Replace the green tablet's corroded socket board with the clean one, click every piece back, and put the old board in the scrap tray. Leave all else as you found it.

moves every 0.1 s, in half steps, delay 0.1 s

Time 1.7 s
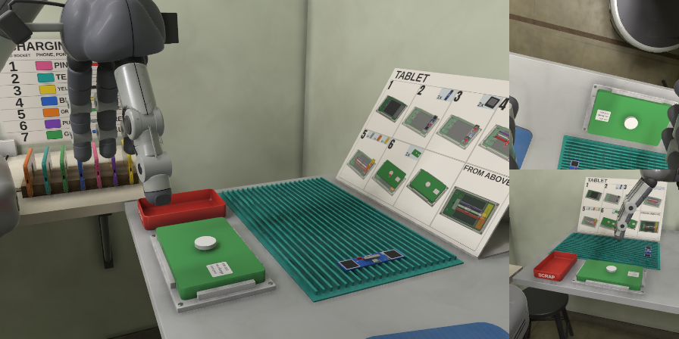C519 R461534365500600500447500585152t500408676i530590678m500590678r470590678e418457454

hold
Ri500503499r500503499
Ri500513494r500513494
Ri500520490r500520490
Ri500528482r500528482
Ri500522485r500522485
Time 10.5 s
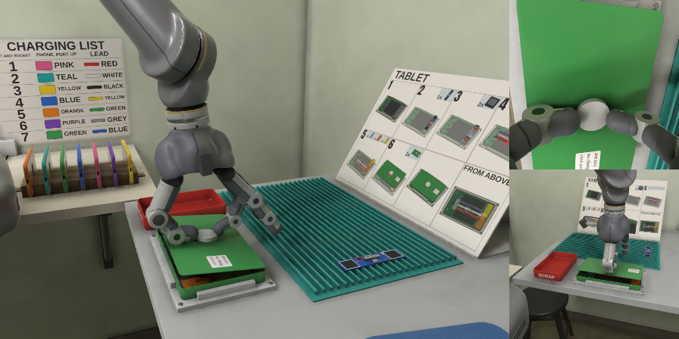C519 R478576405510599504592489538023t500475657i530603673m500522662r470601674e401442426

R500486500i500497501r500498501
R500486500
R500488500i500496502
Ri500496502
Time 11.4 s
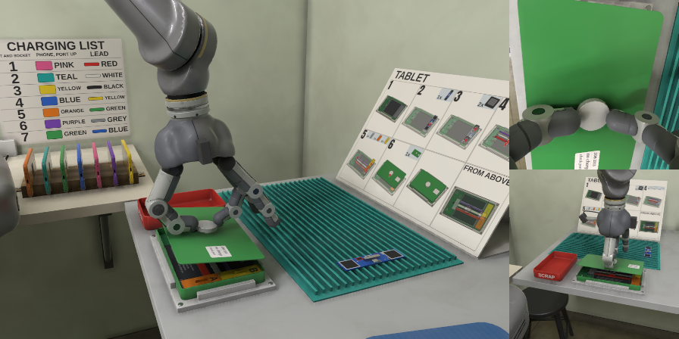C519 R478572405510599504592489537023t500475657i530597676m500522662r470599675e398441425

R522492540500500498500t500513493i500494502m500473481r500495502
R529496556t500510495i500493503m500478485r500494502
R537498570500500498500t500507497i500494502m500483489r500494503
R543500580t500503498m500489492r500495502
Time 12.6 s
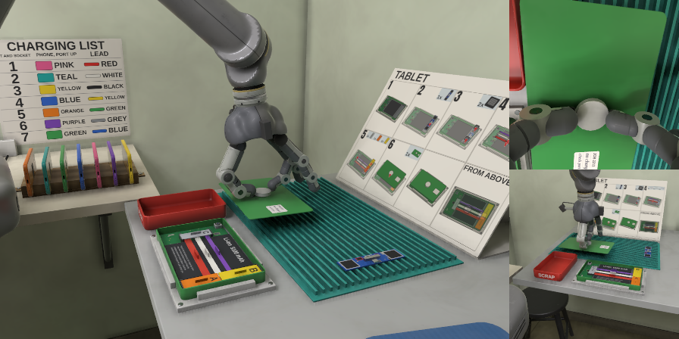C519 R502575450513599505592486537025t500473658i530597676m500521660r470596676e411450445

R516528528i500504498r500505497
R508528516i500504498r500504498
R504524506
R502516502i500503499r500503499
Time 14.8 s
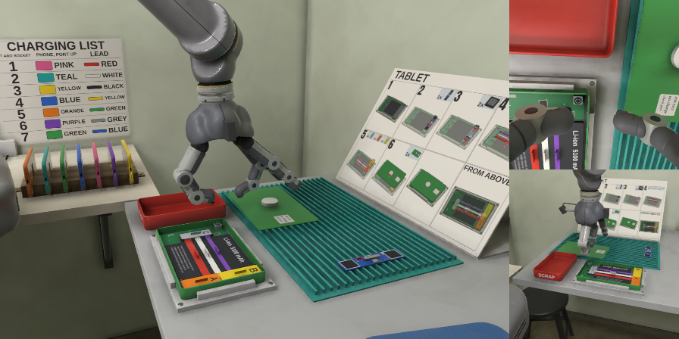C519 R482572430505600502593494537036t500469658i530624658m500528660r470625657e400442434

R457500452498500508500
R472502468498500506500
R488502486
hold
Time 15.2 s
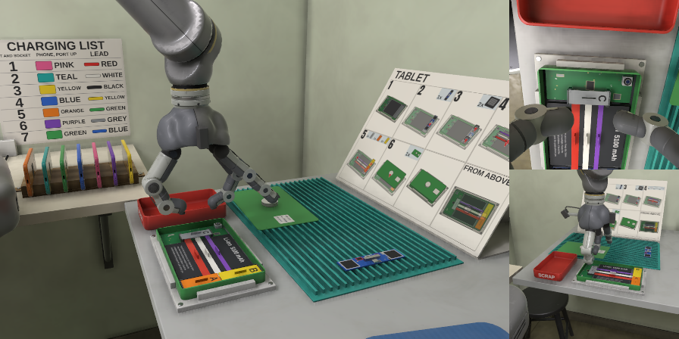C519 R472572419501600501593499538036t500469658i530625657m500528660r470625657e396440429

hold
R500500500
R500502500t500505500m500495500
R500516500
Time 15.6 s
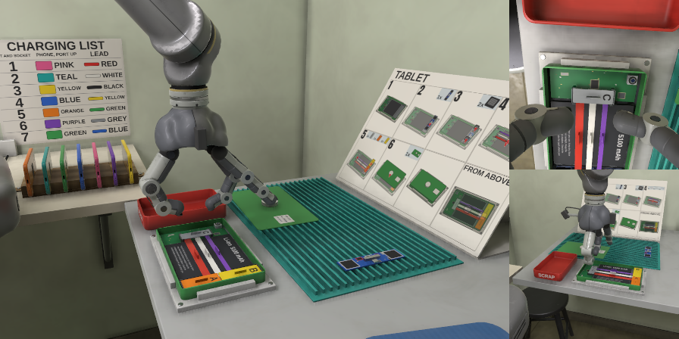C519 R471572419500600500593500538036t500469658i530625657m500528660r470625657e395440429

R502532500t500505500m500495500
R502538500t500504500m500495500
R500534500m500495500
R500526500t500503500
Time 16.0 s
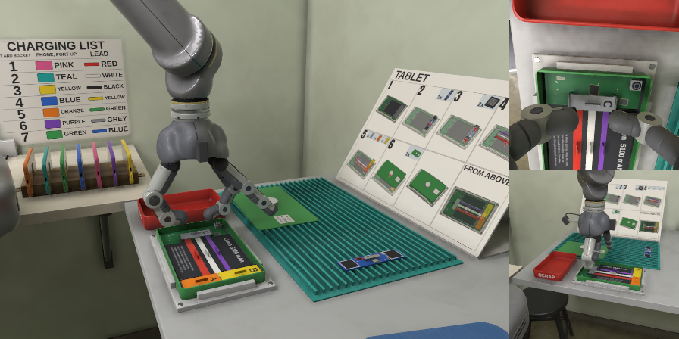C519 R472578419500600500593500538026t500474658i530625657m500523660r470625657e400442432

R500518500t500503500e514506512
R500510500t500499500
Rt500500499i500497503m500498499r500498501
Rt500503500i500500499m500499500r500500499
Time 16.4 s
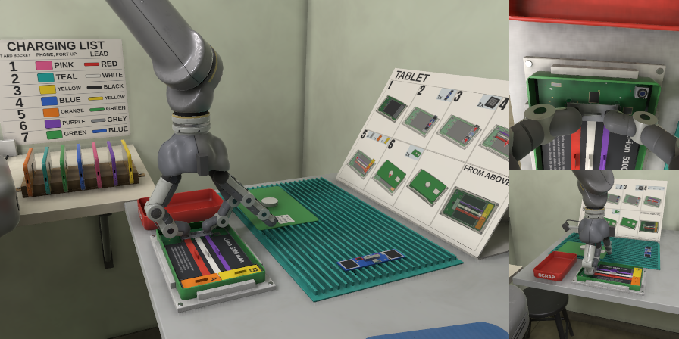C519 R472582419500600500593500538020t500476658i530625657m500519660r470625657e403443434

Rt500502499i500498501m500498499r500499501
Rt500503500i500501499m500497500r500502499
Rt500505500m500495500
hold
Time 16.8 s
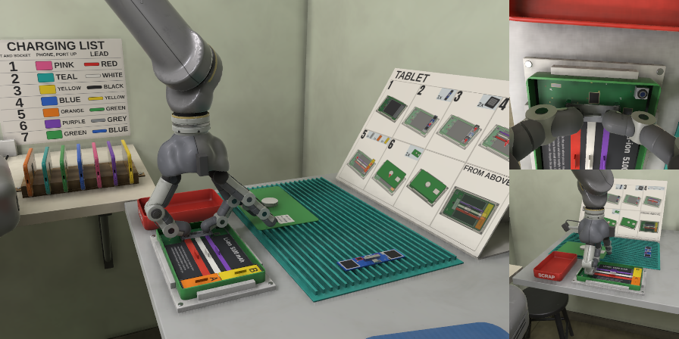C519 R472582419500600500593500538016t500478658i530620661m500517660r470625657e403443434

Rt500505500m500495500
Rt500500499m500499500
Rt500509495i500499500m500484491r500499501
Rt500518488i500496503m500472479r500496504
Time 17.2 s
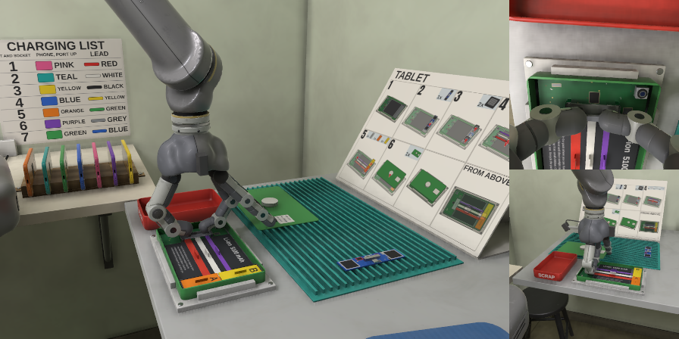C519 R472582419500600500593500538010t500481658i530623659m500514661r470624658e403443434

Rt500524483i500493506m500464470r500492507
Ri500493505r500491507
Rt500525482i500495504m500462469r500492506
Ri500495503r500492506
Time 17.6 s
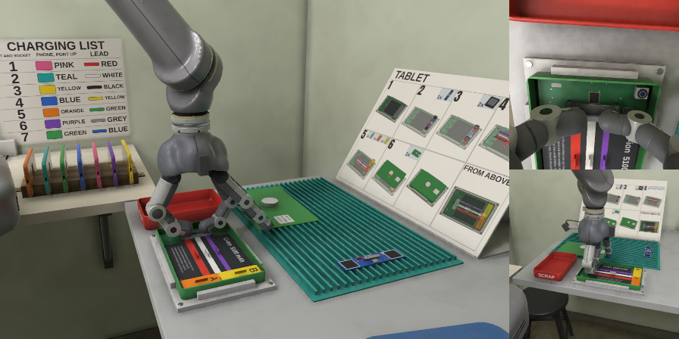C519 R471582419500600500593500538010t500481658i530613667m500514660r470615665e403443434

R500498500i500494504r500492505
R500494500r500492505
R500492500i500494504r500496502
R500488500t500525481m500462467r500495503
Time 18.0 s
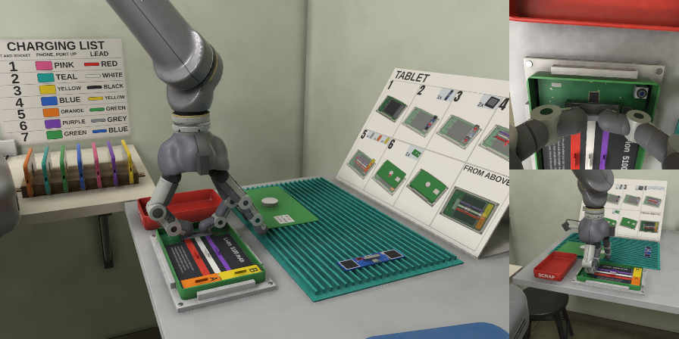C519 R472582419500600500593500538009t500481659i530607671m500514661r470606671e403443434

R500486500r500495503
R498486500
R500490500
R500490500
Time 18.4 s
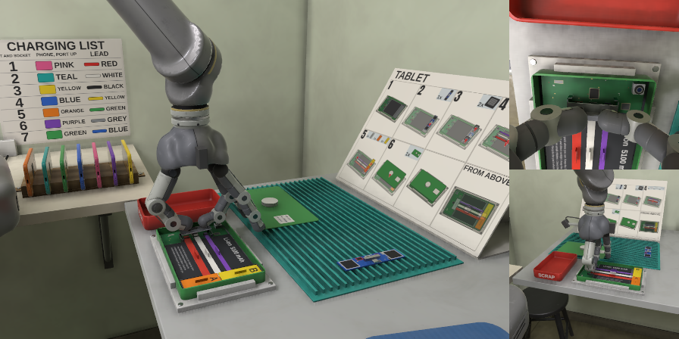C519 R471579419500600500593500538009t500481659i530603673m500514661r470601674e401442433

R500488500
R500488500
R500492500
hold
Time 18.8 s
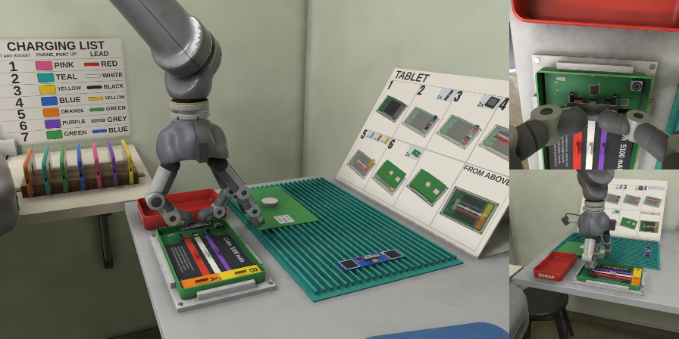C519 R471577419500600500593500538009t500481659i530603673m500514661r470601674e399442432

hold
R512492500t500524482m500464470r500499500
R524486498t500521484i500499500m500467474r500497501
R544488498500500498500t500518487i500497501m500472479r500495502
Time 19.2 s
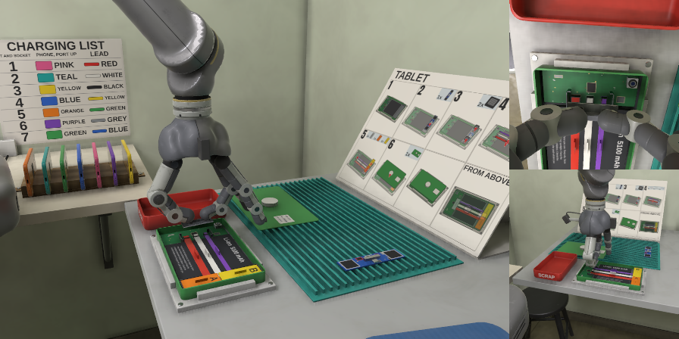C519 R473575419500600500593500538009t500481659i530603673m500514661r470600674e399442432

R566492499t500515490i500495503m500476484r500492504
R582498499502500498500t500512492i500491504m500481488r500491504
R592504497502500496500t500508494i500491504m500487491r500491504
R590508495t500505496i500497501m500492495r500496501
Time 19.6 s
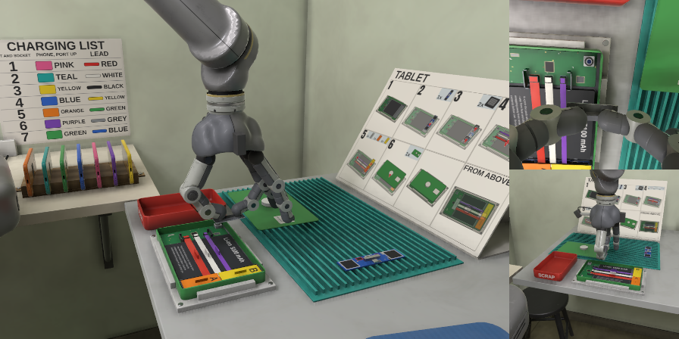C519 R488574418501600501593498538009t500481659i530596677m500514661r470591678e408446435

R580512499502500496500t500504497i500499500m500493496r500500499
R568520499i500502499m500494497r500505497
R554524499502500496500t500503498i500504497m500495497r500509496
R536528498500500496500i500508496r500512495
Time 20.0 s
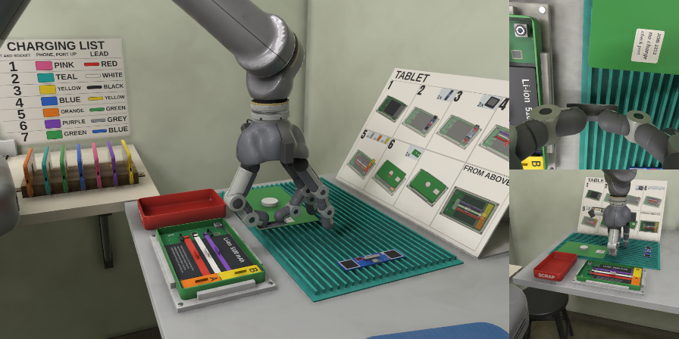C519 R505578418503600502593497538010t500481659i530594677m500514661r470591678e422454437

R520530500500500496500i500510494r500512494
R508526500i500511494m500496498r500511494
R504518498i500509495r500509495
R500510498t500502499i500508496r500508496
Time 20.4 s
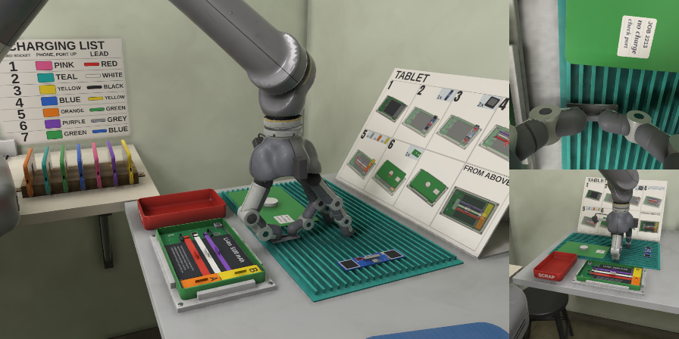C519 R509584418504600502593495538010t500481658i530605671m500514661r470605671e427458437

Ri500506497r500506496
Ri500504497r500504497
Ri500503498
Ri500503498m500497498
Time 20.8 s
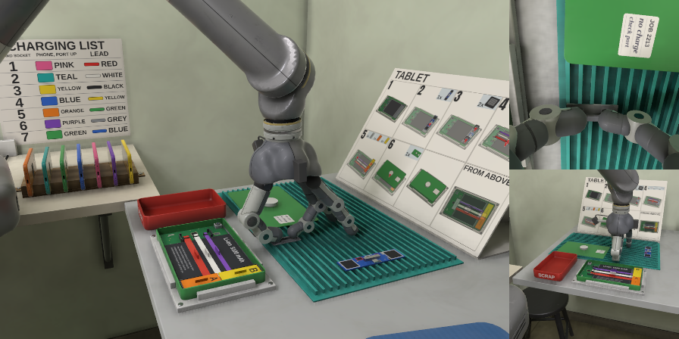C519 R510584418505600502593495538010t500481658i530612667m500514661r470612667e428459437

R498500502t500501500i500501500m500499500r500499501
R498496502t500499500i500498502m500501500
R500482500t500497500m500502500
R498468494t500496500m500504500
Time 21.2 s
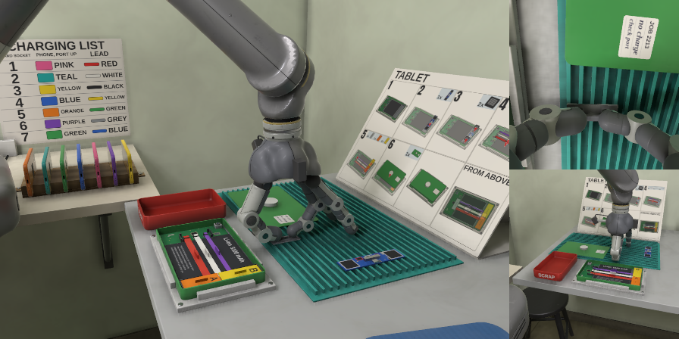C519 R509583418504600502593495538010t500481658i530614666m500514661r470612667e428458437

R486456476t500498500i500505496m500505500r500505497e478482494
R472452456500500502500i500509493r500509493
R461462434498500504500m500502499r500510492
R451476415498500506500t500501500i500509493r500505496
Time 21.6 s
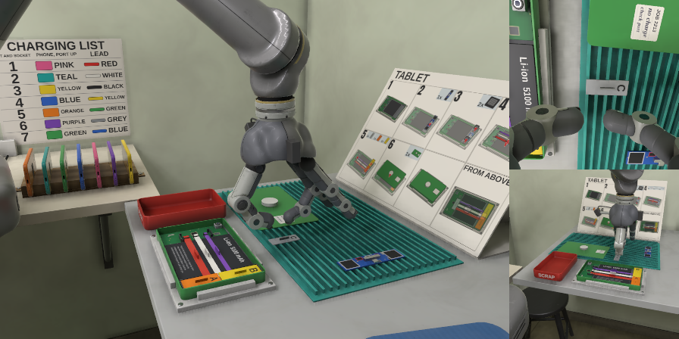C519 R505574411504600502592496538018t500478658i530616665m500519661r470617663e423454435

R447490409m500500499r500508493
R449496413498500504500i500505496r500505496
R459500432i500505496r500504497
R474500456498502504500
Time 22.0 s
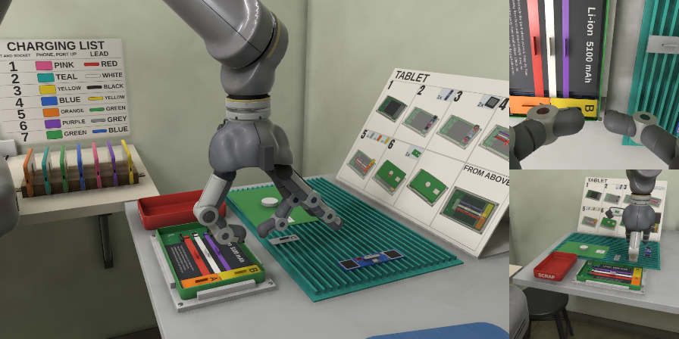C519 R494572392501600500592499538017t500479658i530622659m500519660r470624658e418450428

R488500478
hold
Ri500502498
hold
R500502500
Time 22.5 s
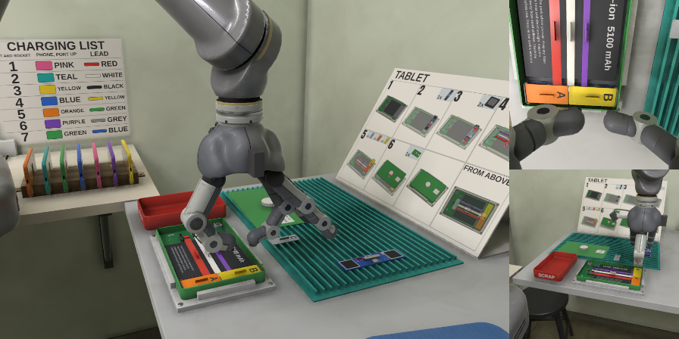C519 R491572388500600500593500537017t500479658i530623659m500519660r470624657e417449426

R498516500
R498532500
R500538500
R500534500
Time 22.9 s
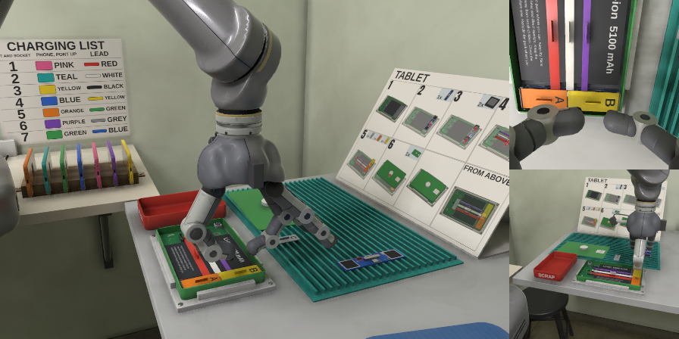C519 R491577388500600500593500537017t500479658i530623659m500519660r470624657e419451426

R500526500
R500516500
R500508500
hold
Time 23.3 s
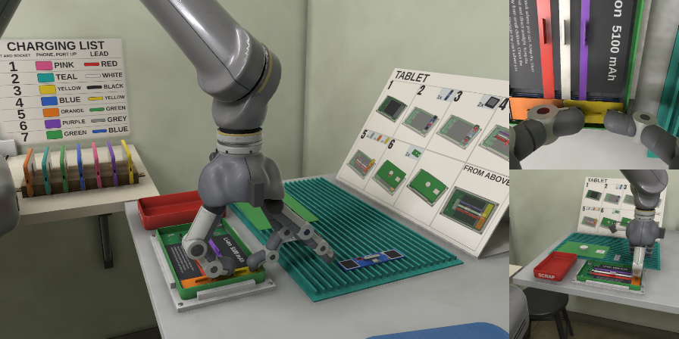C519 R491582388500600500593500537017t500479658i530623659m500519660r470624657e422453426

hold
Rt500504499i500502498m500496500
Rt500505500m500495500
hold
Rt500499500m500495500
Rt500500499m500499500
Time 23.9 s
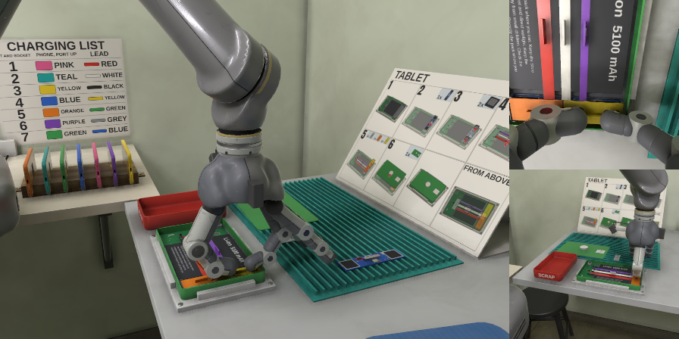C519 R491582388500600500593500537010t500481658i530622659m500515660r470624657e423453426

Rt500509494i500501499m500485491r500497503
Rt500519488i500497502m500473481r500493506
Rt500525482i500494505m500464470
Ri500492506r500492506
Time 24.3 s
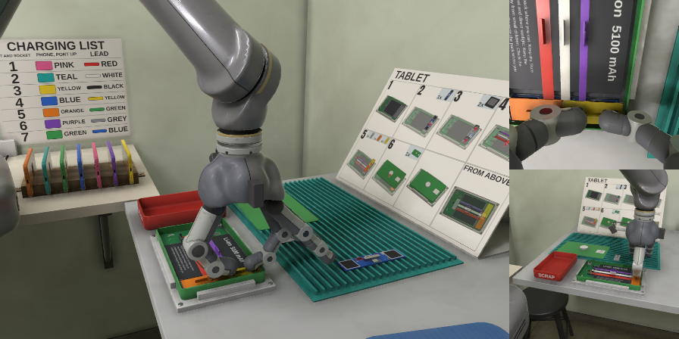C519 R491582388500600500593500537010t500481658i530620661m500514660r470622659e423453426

Rt500526482i500494504m500463469r500492506
Ri500496503r500492506
R500498500i500499501m500462469r500492505
R500496500i500501499r500492505
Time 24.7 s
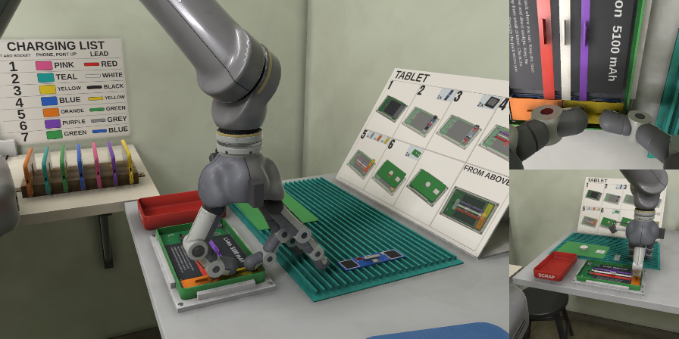C519 R491582388500600500593500537010t500482658i530607671m500515661r470613667e423453426

R500492500r500492505
R500488500m500462468r500492505
R500486500i500497502m500462467r500492504
R500482500t500525480i500495503r500495502
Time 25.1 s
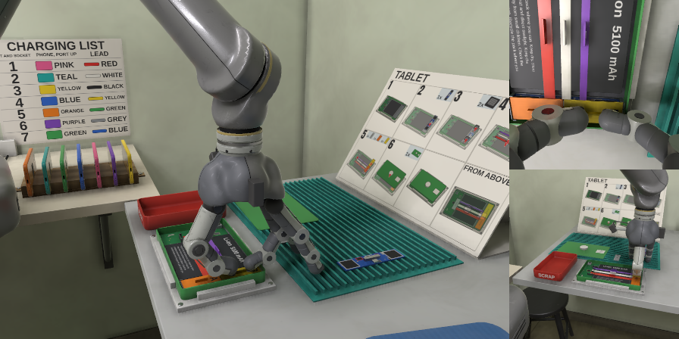C519 R491581388499600500593501537009t500482660i530608670m500515662r470603672e422452426

R500488500
R500490500i500498501r500496501
R500488500i500498501
R500488500
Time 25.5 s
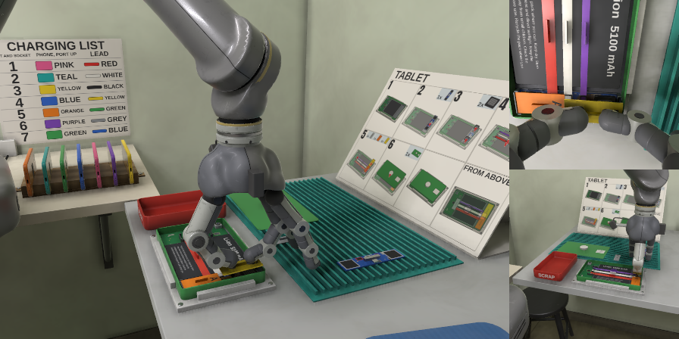C519 R491578388500600500593500537009t500482660i530603673m500515661r470597675e420451426

hold
R500498500i500498501
hold
hold
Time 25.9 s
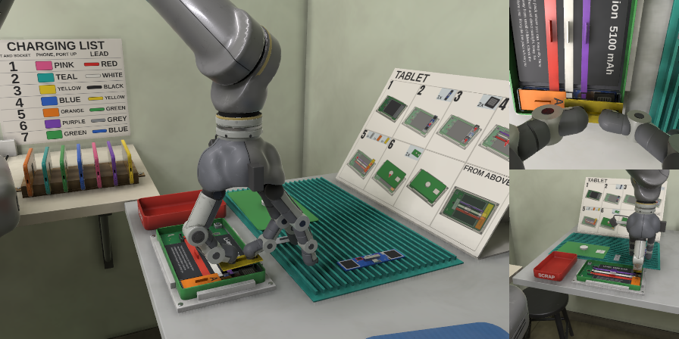C519 R491576388500600500593500537009t500482660i530602673m500514661r470594676e420451426

R504494502500510500500t500525481i500498501m500464470r500499501
R510488506502524500500t500522483i500496502m500468475r500497502
R520488514502540498500t500519485i500494503m500473482r500494503
R530492518500556498500t500516487i500493503m500478486r500491503e514514532
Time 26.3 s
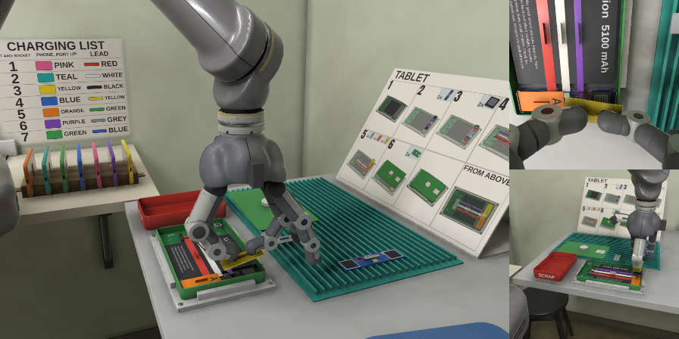C519 R492575388500600500596500529008t500481661i530600675m500513660r470594676e420451426

R538494522500570498500t500513490i500493503m500483491r500492503e522522542
R544498526500578498500t500510492i500493503m500489494r500493502
R546504527498580496500t500507494m500494497r500499501
R544510526498580496500t500506495i500499500m500495497r500504499
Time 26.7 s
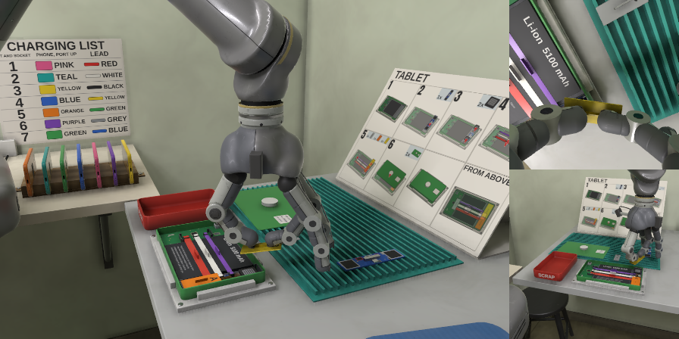C519 R500574393501600500598499478009t500481660i530592678m500513660r470585680e424455434

R540514526498578498500t500505497i500503498m500495498r500510497
R536518522498572498500t500504498i500508496m500495498r500512495
R528522516498562498500t500503498i500511494r500513494
R520524510500554496500i500512494m500495498r500513493
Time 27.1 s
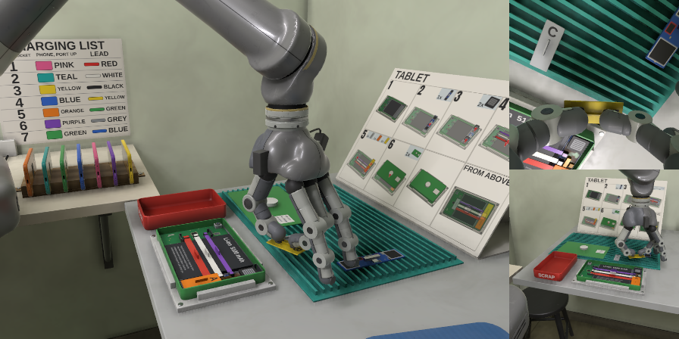C519 R509577398502600497569496428010t500482659i530593677m500515661r470592678e431464445

R512524506500542498500t500502498i500511494r500512494e518532530
R504520504498532498500i500510495m500496498r500510494e514526526
R502520504500518498500i500508495r500507496
R500518500500506498500t500502499i500506496r500505496
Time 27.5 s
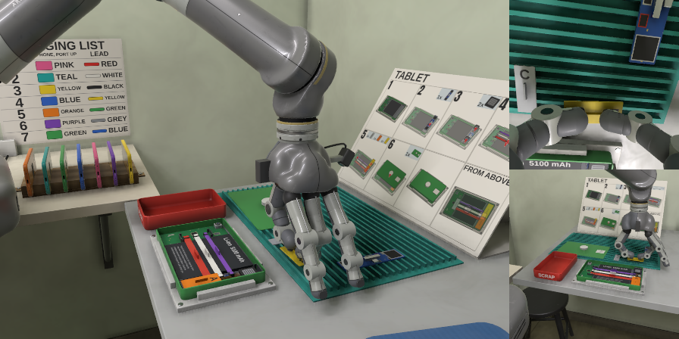C519 R512582400502600495540495409010t500482658i530606670m500515661r470607670e435471451

Ri500504497r500504497
Ri500503498r500504498
R498500500i500503498m500496498r500503498
hold
